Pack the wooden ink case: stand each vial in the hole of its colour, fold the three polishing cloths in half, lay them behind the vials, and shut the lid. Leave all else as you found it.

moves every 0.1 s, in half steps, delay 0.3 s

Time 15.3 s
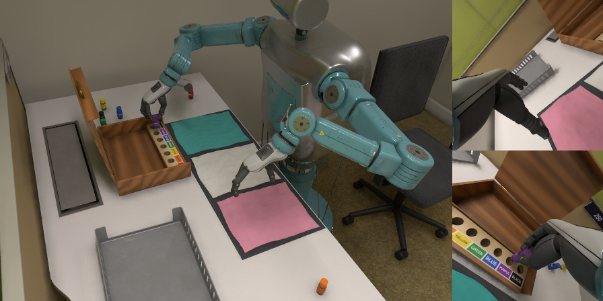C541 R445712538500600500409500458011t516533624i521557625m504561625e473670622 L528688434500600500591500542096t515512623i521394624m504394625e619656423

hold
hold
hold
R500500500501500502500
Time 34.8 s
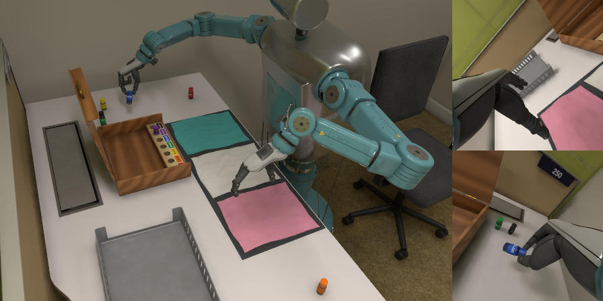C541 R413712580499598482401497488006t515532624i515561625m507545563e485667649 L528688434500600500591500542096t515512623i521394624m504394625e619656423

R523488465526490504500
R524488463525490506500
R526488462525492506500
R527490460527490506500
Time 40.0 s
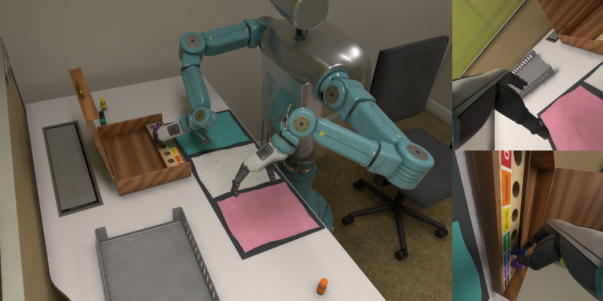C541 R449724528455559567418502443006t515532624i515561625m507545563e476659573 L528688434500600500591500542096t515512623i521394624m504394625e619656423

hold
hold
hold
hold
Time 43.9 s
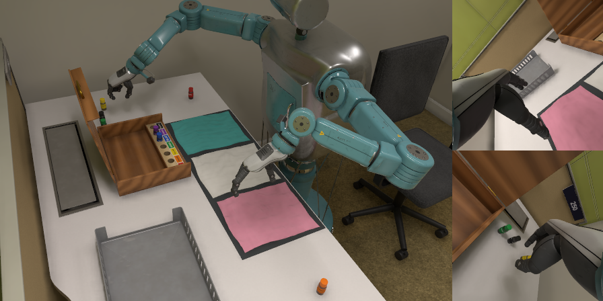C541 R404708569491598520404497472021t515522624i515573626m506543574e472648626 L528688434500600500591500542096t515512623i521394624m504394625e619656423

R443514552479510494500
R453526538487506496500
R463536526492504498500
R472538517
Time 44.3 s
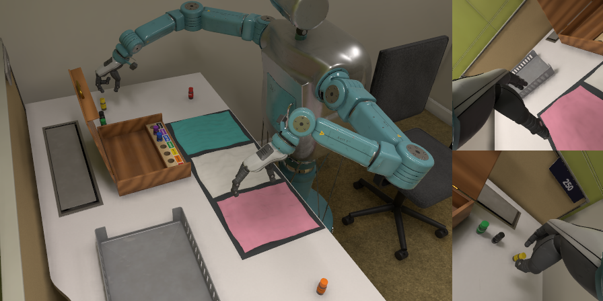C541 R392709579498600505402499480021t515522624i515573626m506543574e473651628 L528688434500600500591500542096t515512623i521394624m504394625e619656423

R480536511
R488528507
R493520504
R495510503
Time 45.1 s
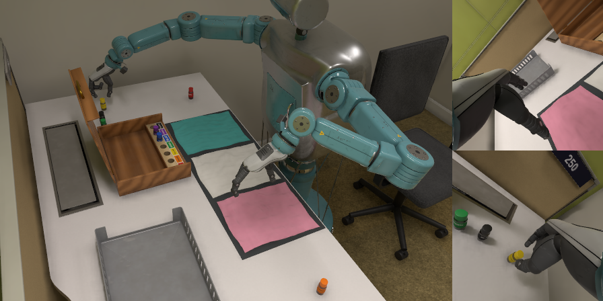C541 R383720585500600499402500482021t515522624i515573626m506543574e471658622 L528688434500600500591500542096t515512623i521394624m504394625e619656423

R496516501t501507499i501493499m500500499
R496520501t500502500i500498500m500501500
R498518499
R498516501m500500501
R500516500
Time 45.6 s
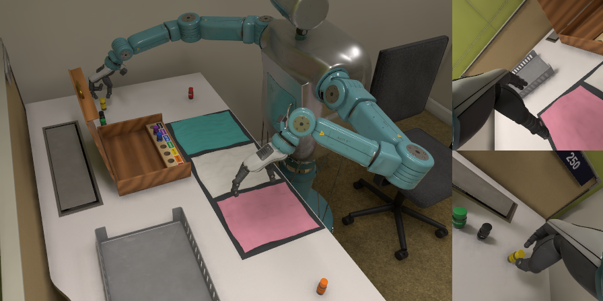C541 R383722585500600500402500482015t515525624i516568625m506543574e471659621 L528688434500600500591500542096t515512623i521394624m504394625e619656423

R500512500
hold
hold
hold
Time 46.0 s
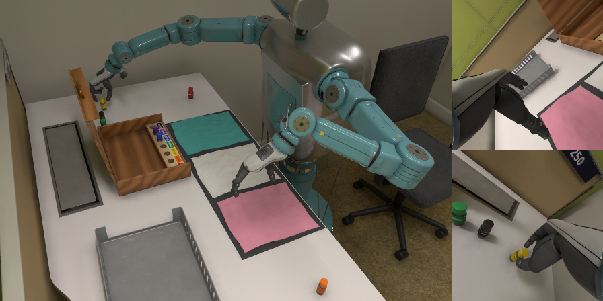C541 R382726585500600499402500482017t515524624i516570626m507543574e471662619 L528688434500600500591500542096t515512623i521394624m504394625e619656423

R501498498
R503498497
R502500499
hold
hold
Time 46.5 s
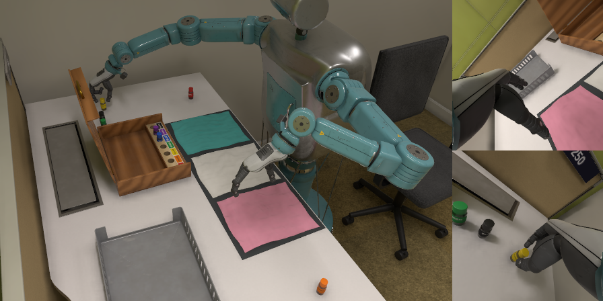C541 R383726585500600500402500482018t515524624i516570626m507543574e471662619 L528688434500600500591500542096t515512623i521394624m504394625e619656423

Rt500505500i500495500
hold
Rt500505500i500494500
Rt500504500i500494500
Rt500504500i500494500
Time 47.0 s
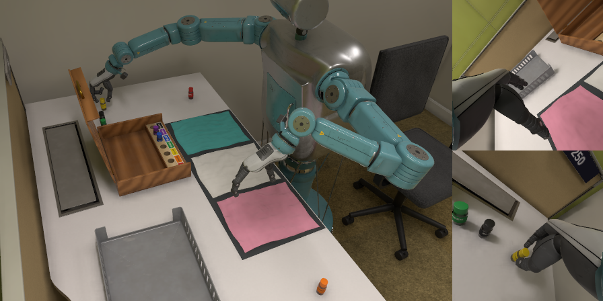C541 R383726585500600500402500482012t515528624i516566626m507543574e471662619 L528688434500600500591500542096t515512623i521394624m504394625e619656423

Rt500504500i500494500
Rt500502499i500496499
Rt500506498i501493497m500500498
Rt501510497i502491496m500500497
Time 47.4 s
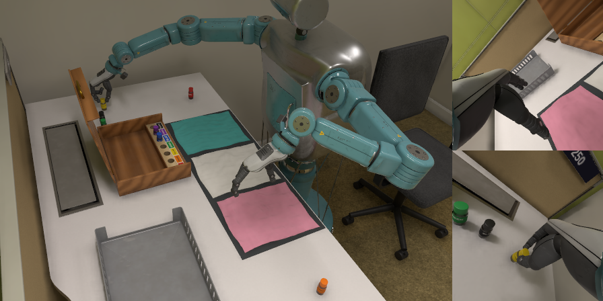C541 R383726585500600500402500482007t515530625i515562626m507543574e471662619 L528688434500600500591500542096t515512623i521394624m504394625e619656423

Rm500500497
Rt501510497m500500497
Ri501491498m500500497
Rm500500497
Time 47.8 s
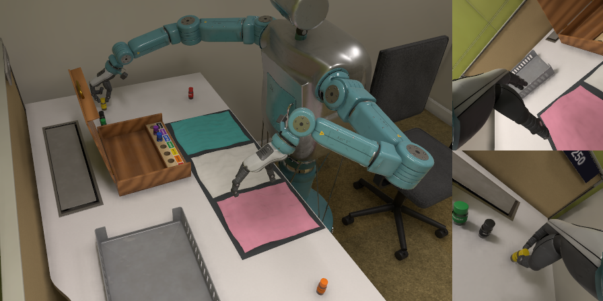C541 R383726585500600500402500482006t515531624i516560625m507544572e471662619 L528688434500600500591500542096t515512623i521394624m504394625e619656423

hold
Rm500500497
R500490500t501512497i502487496m500500497
R500476500m500500497
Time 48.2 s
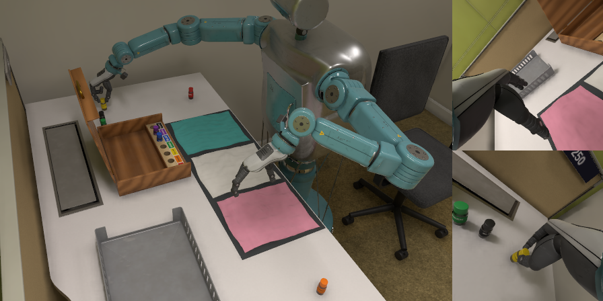C541 R383726585500600500402500482006t515532624i516561626m507544569e471662619 L528688434500600500591500542096t515512623i521394624m504394625e619656423

R500458500t501513496i502487495m500500497
R500444500
R503432497
R511424491501498498500m500501499
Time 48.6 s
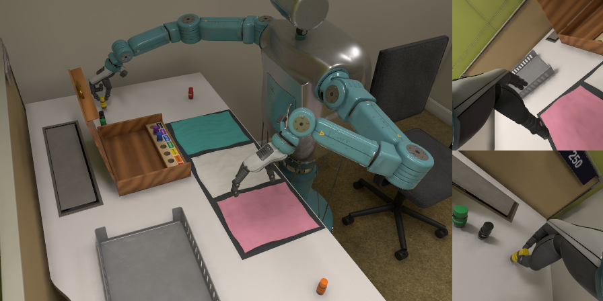C541 R383723585500600499402500482006t515531624i516560626m507544565e471660620 L528688434500600500591500542096t515512623i521394624m504394625e619656423

R526432476501496498500
R542454456500496500500
R557478444500494500500
R563492437500494500500e506480516
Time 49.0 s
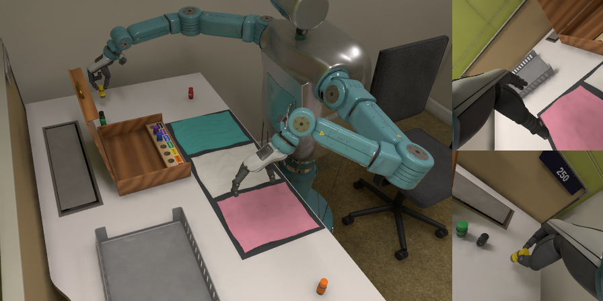C541 R384708584500600500402500482006t515532624i516560625m507544563e471654623 L528688434500600500591500542096t515512623i521394624m504394625e619656423

R565498438500494500500
R565500436501492498500
R565500436501492498500
R563500436500494500500
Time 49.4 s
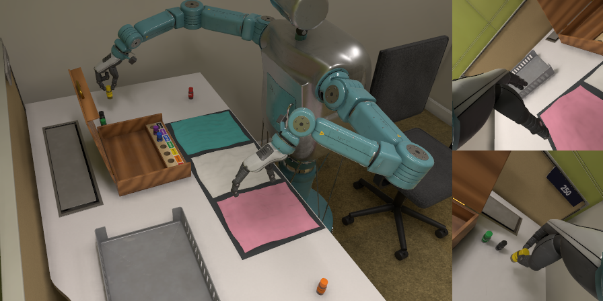C541 R396703572500600500403500478006t515532624i516560625m507545563e473649628 L528689434500600500591500542096t515512623i521394624m504394625e619656423

R563500436500494500500
R563500436501494498500
R565500438501492498500
R565500438
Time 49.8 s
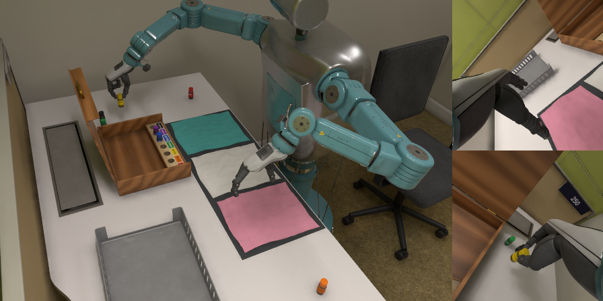C541 R410703558499600500404500473006t515532624i516560625m507545563e473647627 L528688434500600500591500542096t515512623i521394624m504394625e619656423

R563500437500494500500
R563502436500492500500
R565502436501492498500e493490460
R565500436499494498500
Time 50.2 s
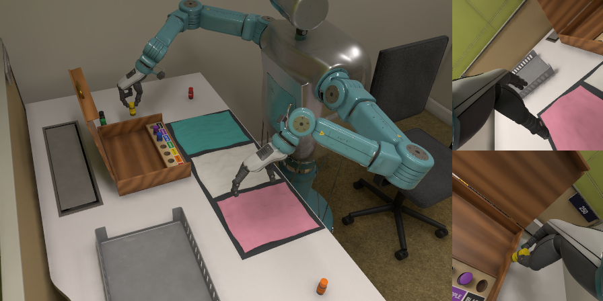C541 R424703545500600501405500469006t515532624i516560625m507545563e471647623 L528688434500600500591500542096t515512623i521394624m504394625e619656423

R565500438500494500500
R565500438500494500500
R563500437500492500500
R563500437500492500500
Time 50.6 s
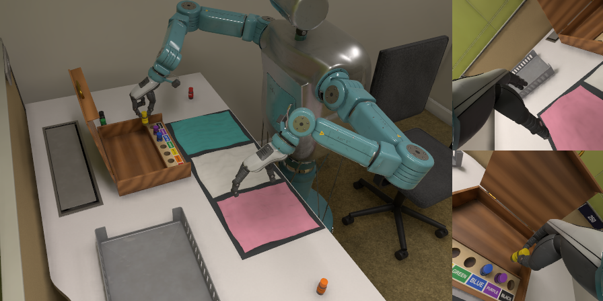C541 R437704531500600500407500464006t515532624i516560625m507545563e470645614 L528688434500600500591500542096t515512623i521394624m504394625e619656423

R560506441501494498500
R554514447501496498500
R541526462500496500500
R523540478
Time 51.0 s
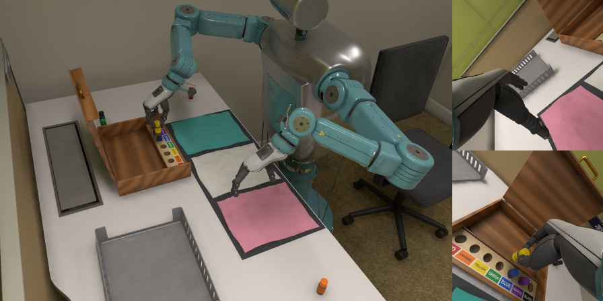C541 R451704518500600501409500459006t515532624i516560625m507545563e469645603 L528688434500600500591500542096t515512623i521394624m504394625e619656423

R509544490
R502542499
R500534500
R500526500
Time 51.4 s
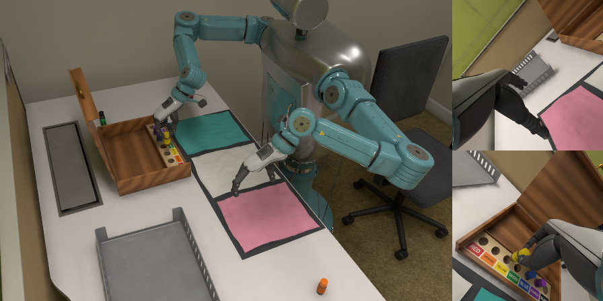C541 R458710511500600501410501457006t515532624i516560625m507545563e470648593 L528688434500600500591500542096t515512623i521394624m504394625e619656423

R500516500
hold
hold
hold
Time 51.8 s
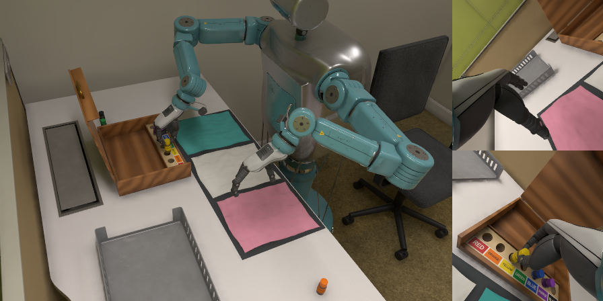C541 R458717511500600501410501457006t515532624i516560625m507545563e470652592 L528688434500600500591500542096t515512623i521394624m504394625e619656423

R498500499
R499504498
R499508498
R499508498
R498508499
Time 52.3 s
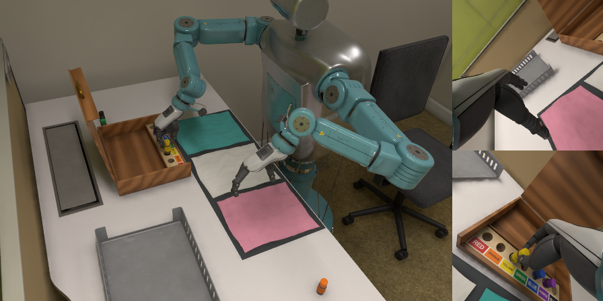C541 R458717511500600501410500457006t515532624i516560625m507545563e470652592 L528688434500600500591500542096t515512623i521394624m504394625e619656423

R498508499
R500510500
R500510500
R500508500
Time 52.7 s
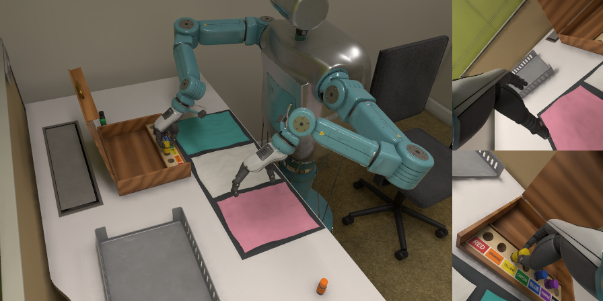C541 R458719510500600501410501457006t515532624i516560625m507545563e470653592 L528688434500600500591500542096t515512623i521394624m504394625e619656423

R500508500
R500510500
R500510500
R500508500
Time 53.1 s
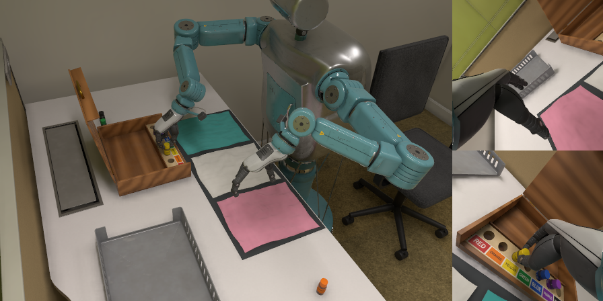C541 R458721510500600501410500457006t515532624i516560625m507545563e470654592 L528688434500600500591500542096t515512623i521394624m504394625e619656423

R500508500
R500508500
R500508500
R500508500
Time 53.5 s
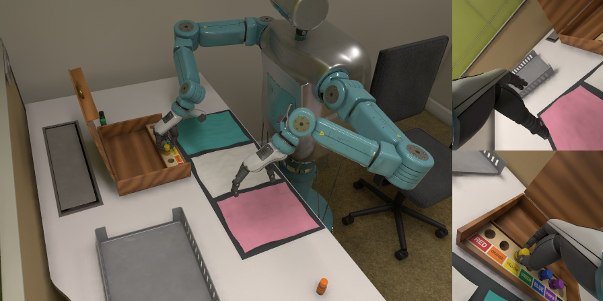C541 R458723510500600501410501457006t515532624i516560625m507545563e470656591 L528688434500600500591500542096t515512623i521394624m504394625e619656423

R500510500
R500500500
hold
hold
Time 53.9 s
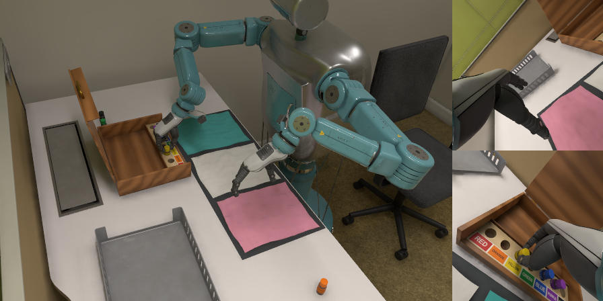C541 R458724510500600501410500457006t515531624i516560625m507545563e470656591 L528688434500600500591500542096t515512623i521394624m504394625e619656423

hold
hold
hold
Rt501509498i501491498
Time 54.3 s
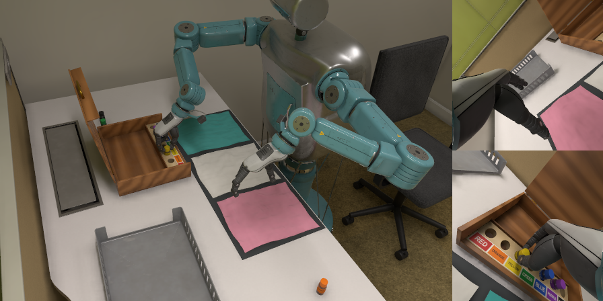C541 R458724510500600501410500457006t515531624i516560625m507545563e470656591 L528688434500600500591500542096t515512623i521394624m504394625e619656423

Rt500503499i500497499
Rt500499500i500501500
Rt500499500
Rt500498500i500502500
Rt500498500i500502500
Rt500494500i500507500m500500502
Rt500493500i500509500m500498504
Rm500499507
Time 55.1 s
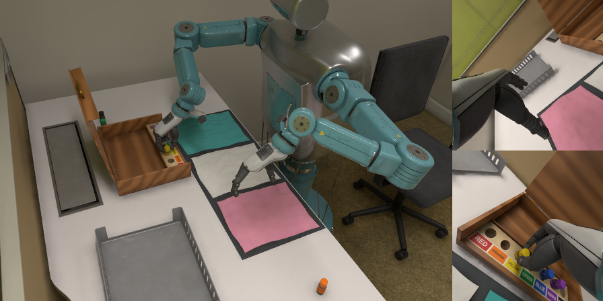C541 R458724510500600501410501457010t515529624i515563625m507545563e470656591 L528688434500600500591500542096t515512623i521394624m504394625e619656423

Rm499499507
Rm499500506
hold
Rm500500502
